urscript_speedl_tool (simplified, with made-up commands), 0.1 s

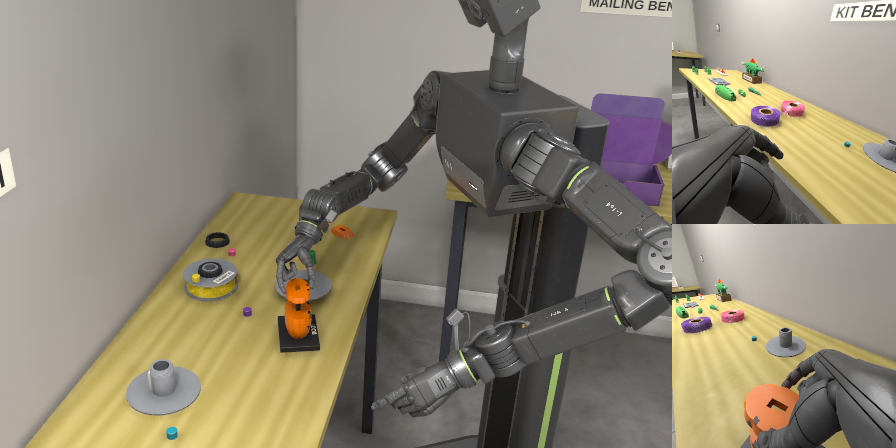R -68 872 1381, 22 74 -63, -94 0 -33, 32, tips 13 9 105, 13 70 105, 5 38 53, -9 35 47, -18 35 43. L 111 839 997, -60 64 48, 62 0 78, 50, tips 13 3 105, 13 -82 105, 5 -37 62, -8 -34 55, -18 -32 50. Base. Camera 1000, 1 46 89, 100 -2 0

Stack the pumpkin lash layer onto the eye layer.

right: speedl(in_tool([-0.038, 0.002, 0.039, 0.05, 0.07, -0.08]), a=5)
right: rq_move(202)
right: set_thumb([0.000, 0.000, 0.000])
right: set_index([0.000, 0.000, 0.000])
right: set_middle([0.000, 0.000, 0.000])
right: set_ring([0.000, 0.000, 0.000])
right: set_little([0.000, 0.000, 0.000])
left: speedl(in_tool([0.000, 0.000, 0.000, 0.00, 0.00, 0.00]), a=5)
left: rq_move(95)
left: set_thumb([0.000, 0.000, 0.000])
left: set_index([0.000, 0.000, 0.000])
left: set_middle([0.000, 0.000, 0.000])
left: set_ring([0.000, 0.000, 0.000])
left: set_little([0.000, 0.000, 0.000])
set_base([0.000, 0.000, 0.00])
